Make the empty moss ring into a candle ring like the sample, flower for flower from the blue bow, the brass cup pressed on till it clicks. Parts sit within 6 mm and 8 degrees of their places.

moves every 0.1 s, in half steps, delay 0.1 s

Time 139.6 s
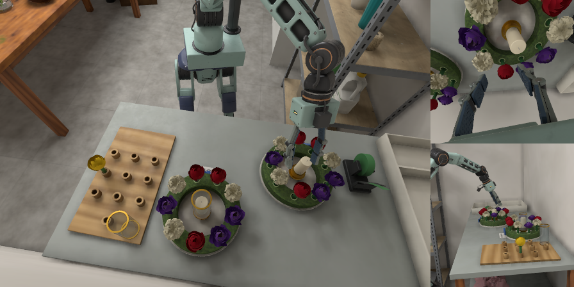C558 R572635322509589456598500520069e510548417

R395494465497508500500
R393496465497510500500
R397494463496510499500
R395494465496510499500
R395496465497508500500
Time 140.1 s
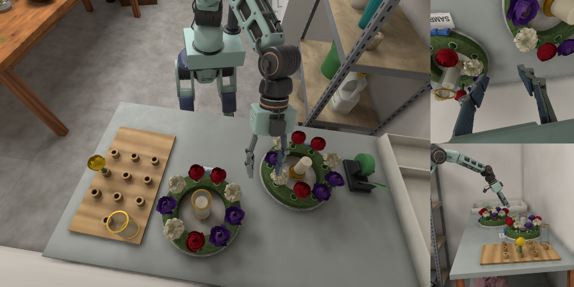C558 R543633312506588453599500512069e498545418

R394496464497508500500e456506496
R395496462496510502500e456508493
R394494464496510502500
R397494463496510499500
R394496464496510499500
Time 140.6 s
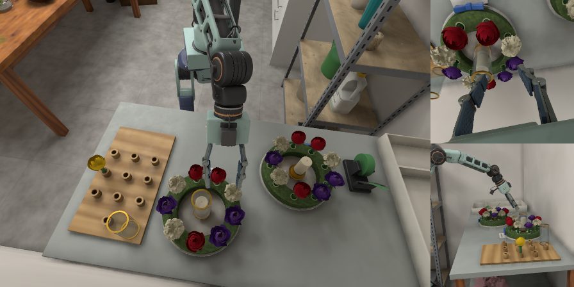C558 R512632302502586449600500503069e486546417

R392494462494510500500
R398494465496508502500
R394494464496508502500
R395496462496508502500
R398496465497508500500
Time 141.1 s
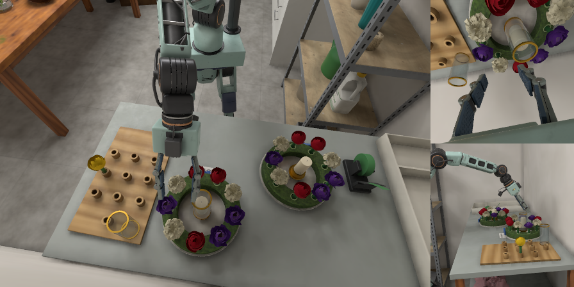C558 R482630292497584446600500495069e476551415

R394498464497508500500e456542480
R395504465494508500500
R404510467496508502500
R421514472497506500500
R437524477497504500500
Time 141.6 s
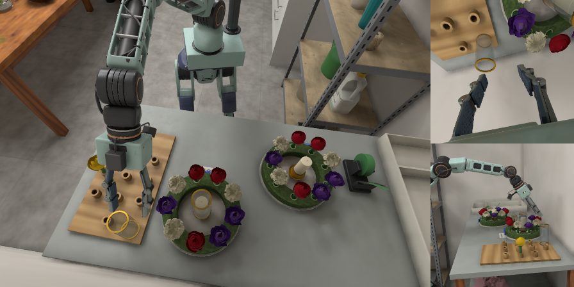C558 R456631282494583445599500488069e466562409

R449530482
R469530489499502502500
R487528494499502502500
R494518498
hold
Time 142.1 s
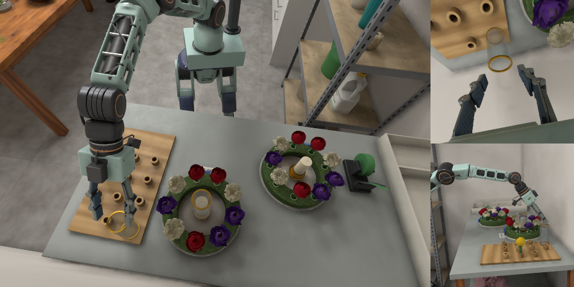C558 R446639279492582444599500486069e462571405

R500500500
hold
R501502498
R501516496
R502532491
R502542491499500502500
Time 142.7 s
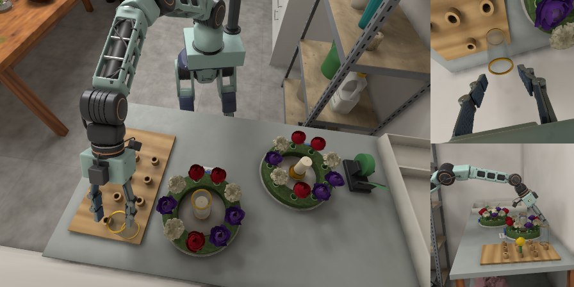C558 R446641278492582444599500486069e462572404

R501542493
R500534497
R498522499
R500510500
hold
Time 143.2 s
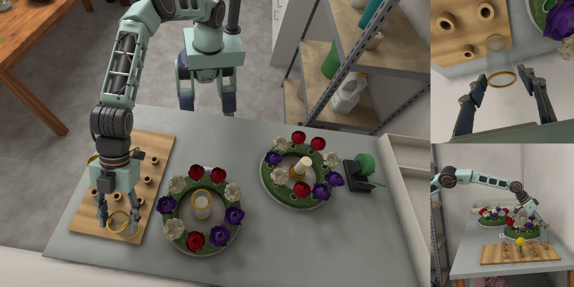C558 R446650277491582443599501486069e462575402

hold
R502500501500500500485
hold
R500500500
hold
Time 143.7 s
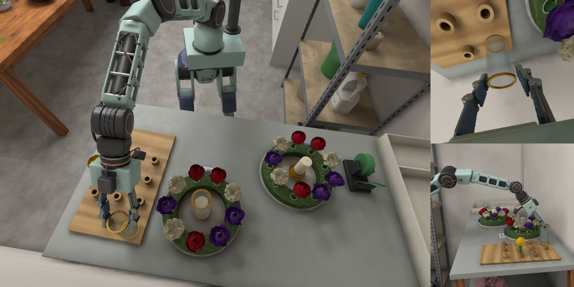C558 R446650277491582443599501486060e462575402

hold
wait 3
R500484500
R500468500
R500470500498500499500
hold
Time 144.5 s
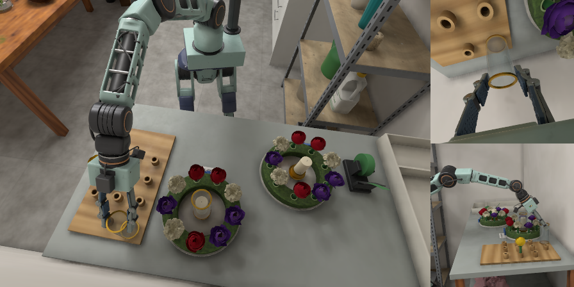C558 R446647277491582443599501486056e462574403

hold
hold
hold
R500474500
R502450501
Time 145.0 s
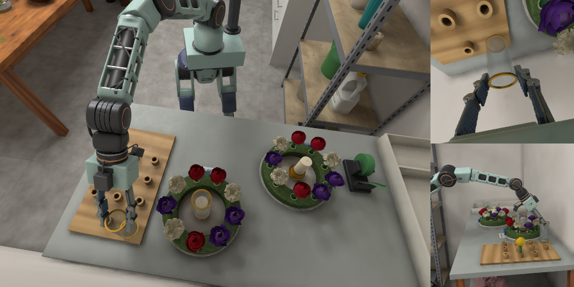C558 R446646277492582443599500486056e462574403

R507430504500498500500
R513430506500496500500
R520430507500496500500
R526438509500496500500e505478512
R535440512500496500500
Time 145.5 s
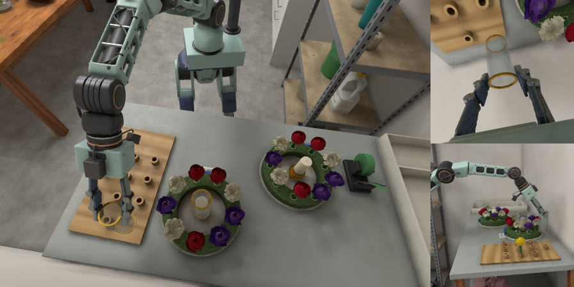C558 R449629278493582443599500488056e464568405

R539448516500494500500
R550452519500494500500
R553464522500494500500
R558470521500494500500
R561476524500494500500
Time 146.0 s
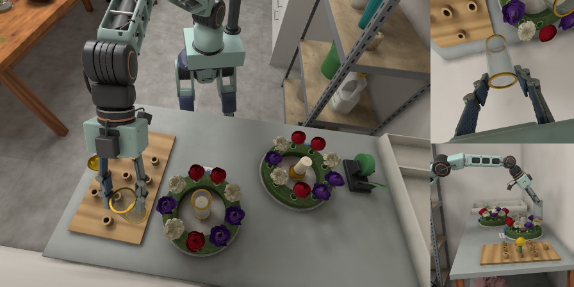C558 R461616283496582443600500493056e467559411

R571480528500492500500
R579484531501492498500
R587490534501490498500
R595492537500488500500
R599492538500488500500
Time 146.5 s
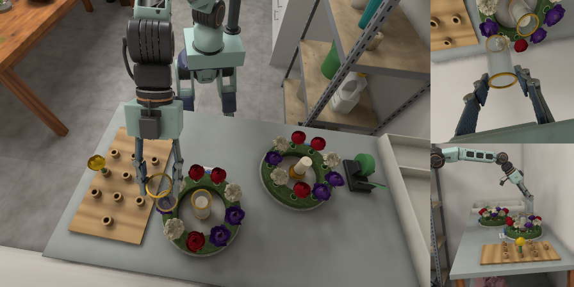C558 R481611290500582442600500500056e473549418

R599490538500490500500e524472524
R601492540501488498500
R596492539501488498500
R599492538501488498500
R599492538500488500500
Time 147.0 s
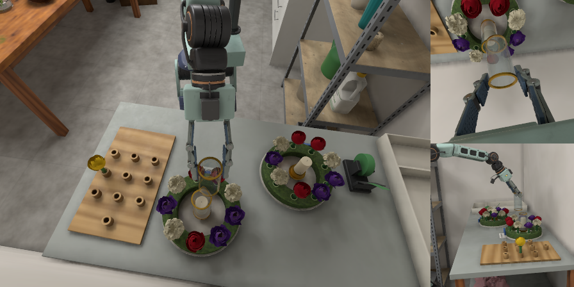C558 R508609301506582443599500511056e481541425

R599492538500488500500
R598492537500488500500
R598492537500488500500
R601492540500488500500
R598492537501490498500e526498504
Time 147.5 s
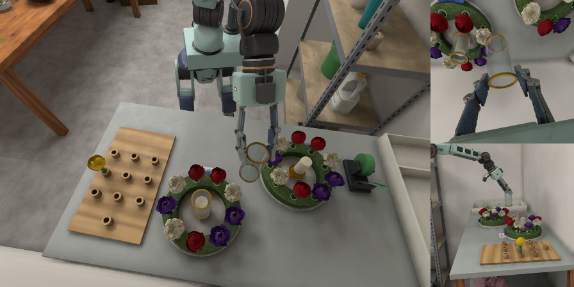C558 R535607311512581443598500522056e490537430

R598492537501490498500e525500498
R598494537500490500500e530500499
R595496537500490500500
R592502535500490500500
R584510531500492500500
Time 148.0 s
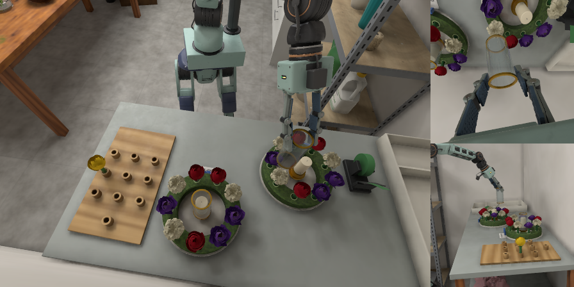C558 R561606321518582445595500531056e498537430

R571518528501494498500
R560524526501494498500
R544532520
R534538513498496499500
R520534507
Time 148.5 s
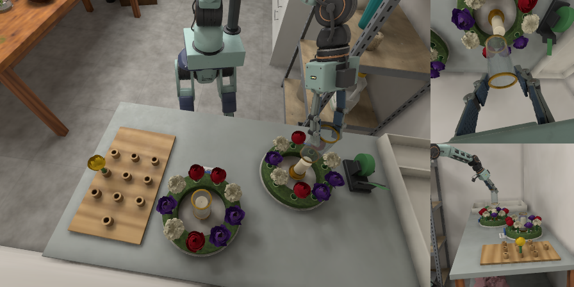C558 R579611328521582447593500536056e506538428

R507530504500498500500
R503516503
R502506501
hold
hold
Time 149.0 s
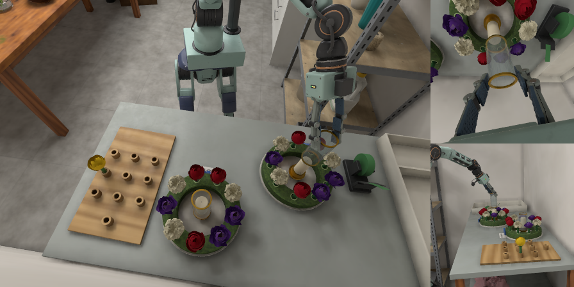C558 R583618329522582447593500537056e508539427

R499514502
R497532503
R497548503
R498554499e505510485
R500558500e507512482
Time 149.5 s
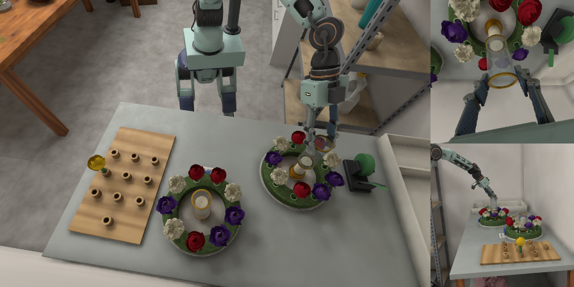C558 R582625330522582447593500537056e508540426

R500558500e510512485
R500558503e515514486
R499554502e516512488
R499544502e514510491
R500528500e508508494
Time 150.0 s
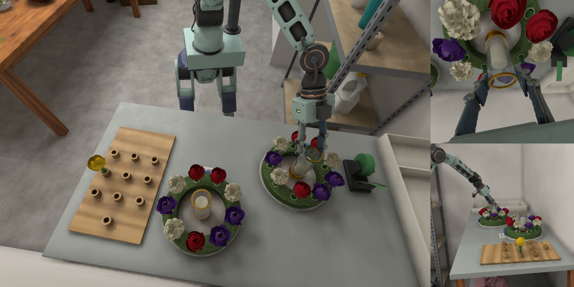C558 R582642330522582447593500537056e512544422

Re503504497
R499502502
hold
hold
R500500500500500500511
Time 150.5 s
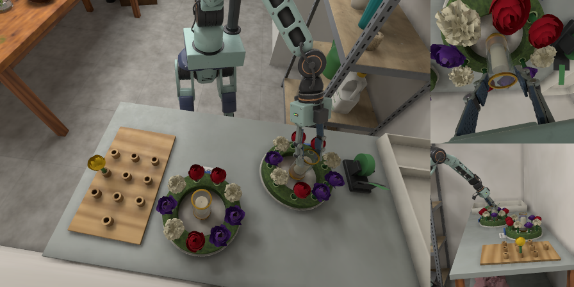C558 R582644330522582447593500538056e513545421

hold
R500500500
hold
hold
hold
R500476500
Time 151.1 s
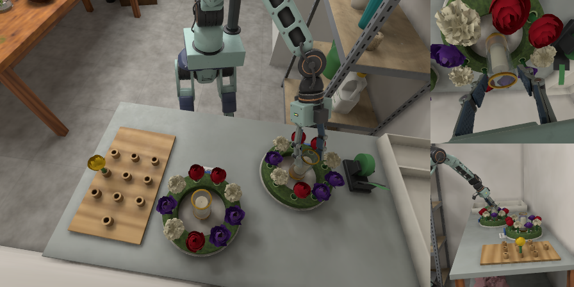C558 R582644330522582447593500537067e513545421

R500454500500500500540
R496440505500500500540
R492442512500500500540
R486450525500500500540
R476456540500500500540
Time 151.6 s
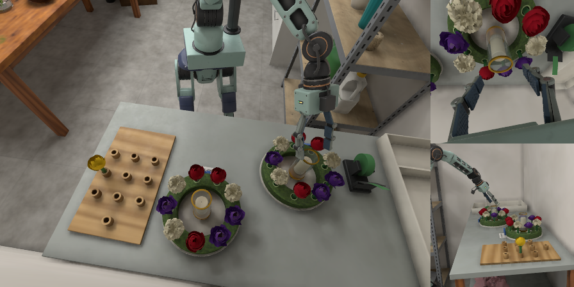C558 R581632331522582447593500538093e509541425

R464468559500500500538
R455478573
R456486578
R458490572
R470496553
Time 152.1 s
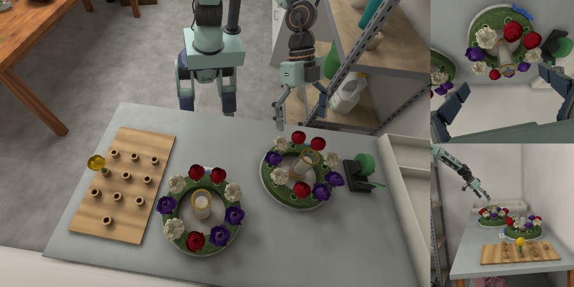C558 R571625349522581446593500538138e503530443

R480498535
R491500516
hold
R500500500
hold
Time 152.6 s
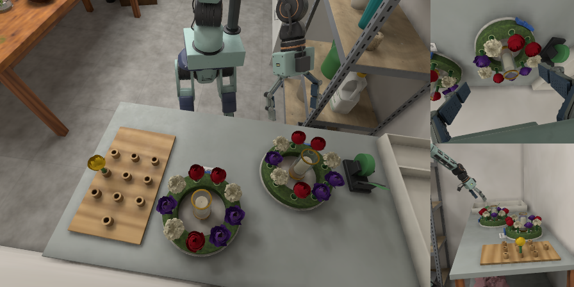C558 R567624355522582446593500538138e501527452

hold
hold
hold
hold
hold
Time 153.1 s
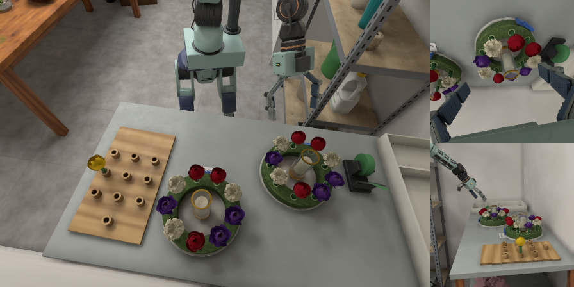C558 R567624356522582446593500538138e501527452

hold
hold
hold
hold
hold
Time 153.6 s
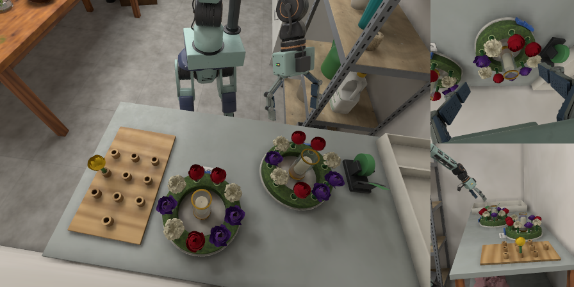C558 R567624356522582446593500538138e501527452

done
